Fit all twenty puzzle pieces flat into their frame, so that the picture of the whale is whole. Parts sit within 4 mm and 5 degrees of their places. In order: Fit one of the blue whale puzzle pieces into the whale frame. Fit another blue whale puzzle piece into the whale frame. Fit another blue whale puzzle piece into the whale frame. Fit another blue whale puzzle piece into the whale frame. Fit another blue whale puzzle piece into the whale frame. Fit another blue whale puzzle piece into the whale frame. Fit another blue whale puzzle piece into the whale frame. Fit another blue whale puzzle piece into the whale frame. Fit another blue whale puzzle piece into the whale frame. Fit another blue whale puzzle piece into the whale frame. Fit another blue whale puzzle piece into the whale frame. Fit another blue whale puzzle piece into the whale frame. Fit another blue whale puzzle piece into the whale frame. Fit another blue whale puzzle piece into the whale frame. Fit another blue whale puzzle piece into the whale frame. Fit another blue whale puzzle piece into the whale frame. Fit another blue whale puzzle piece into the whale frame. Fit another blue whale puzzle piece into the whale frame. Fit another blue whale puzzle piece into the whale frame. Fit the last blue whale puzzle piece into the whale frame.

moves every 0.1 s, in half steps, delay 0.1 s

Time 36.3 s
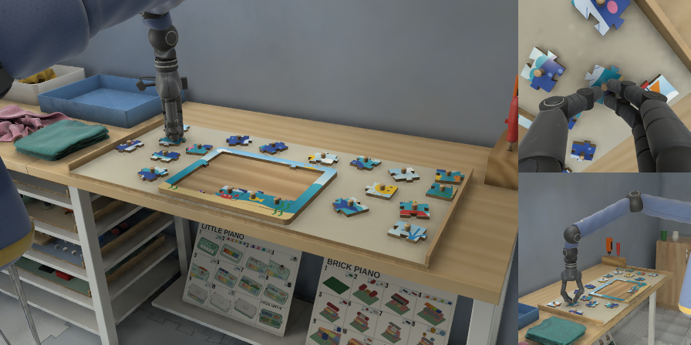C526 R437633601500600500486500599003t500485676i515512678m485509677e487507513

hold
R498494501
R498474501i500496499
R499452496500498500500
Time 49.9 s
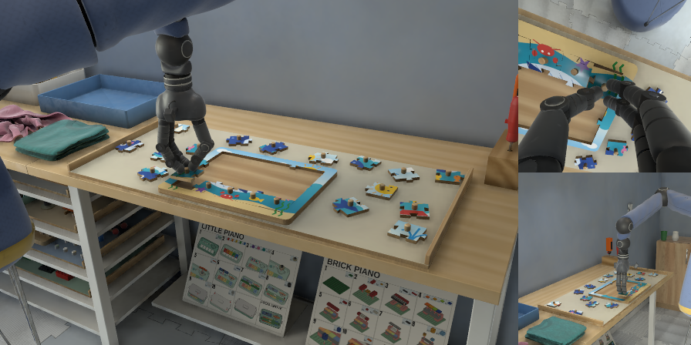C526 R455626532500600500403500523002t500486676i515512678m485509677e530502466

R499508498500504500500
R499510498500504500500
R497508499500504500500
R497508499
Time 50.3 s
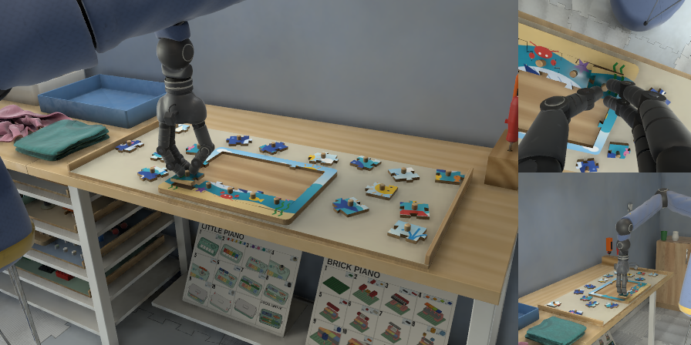C526 R455628532500600500403500526002t500486676i515512678m485509677e530503466

R497508499e502504499
R498506501
R496504501
R497506499
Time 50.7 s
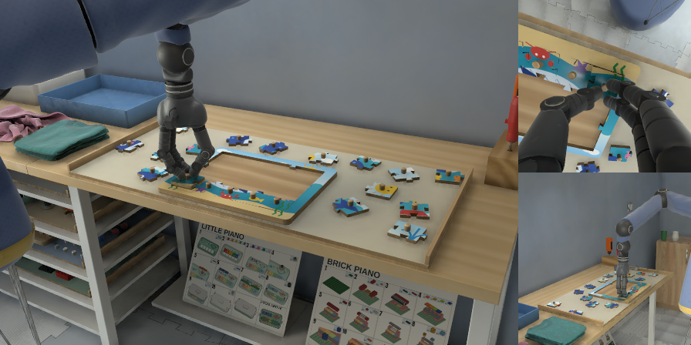C526 R455630532500600500404500527002t500486676i515512678m485509677e530504466

R497506499
R497506499
R497506499
hold
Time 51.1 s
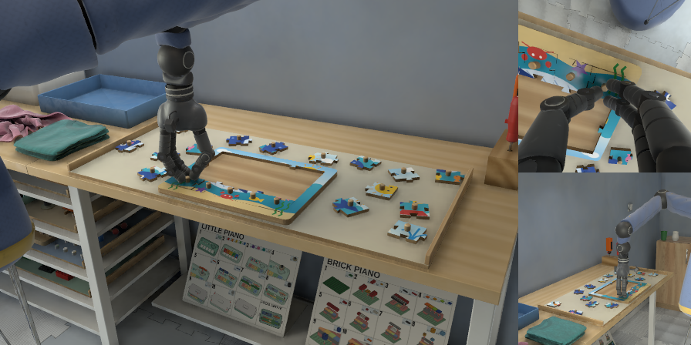C526 R455632532500600500404500527002t500486676i515512678m485509677e530505467

hold
hold
Rt500504498i500496499
Rt500498500i500502500m500502500
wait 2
Rt500498500i500502500m500502500
Rm500502500
Rt500498500m500502500
Rt500498500i500502500m500502500
Rt500498500m500503500
Rt500498500i500502500
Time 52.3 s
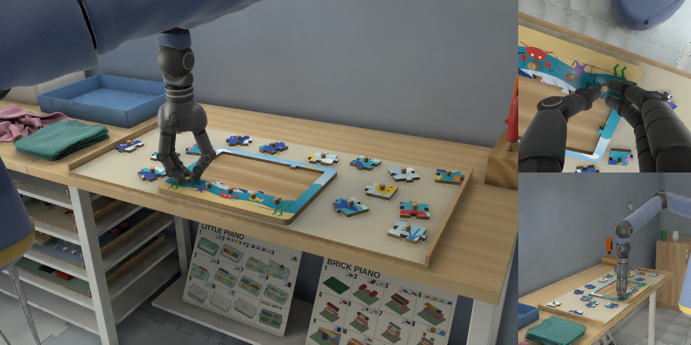C526 R455632532500600500404500527009t500482676i515514678m485512677e530506467

Rm500503501
Ri500502501m500503501
Rt500501500i500501500
hold
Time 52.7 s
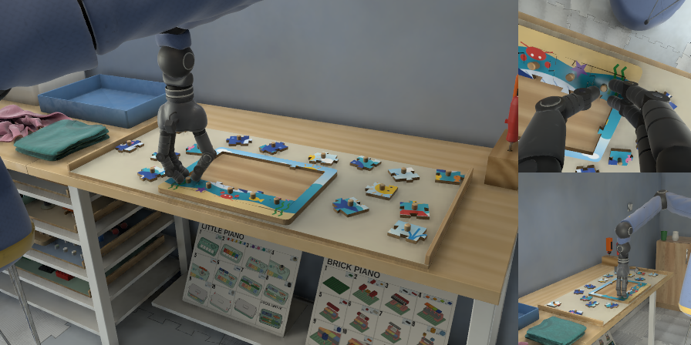C526 R455632532500600500404500527013t500481676i515516678m485515678e530506467

R498486501t500498500i500505500m500504500
R498464501i500504500
R498456522500506500500
R497464561500514500500
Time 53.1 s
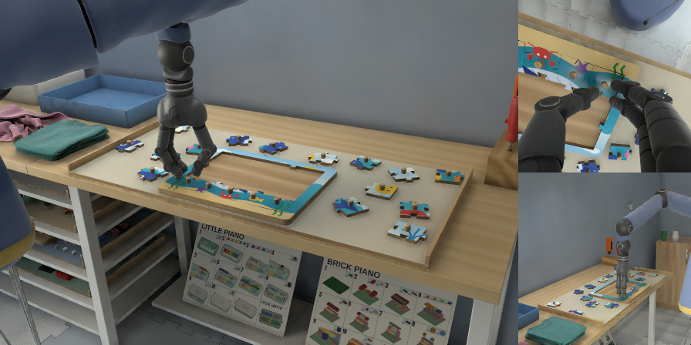C526 R455628532500600500404500527018t500479676i515519678m485519678e530504466

R500478596500520500500e456464553
R502490619500524500500e442460569
R500494630500526500500e444486572
R500498630502528499500e446514574
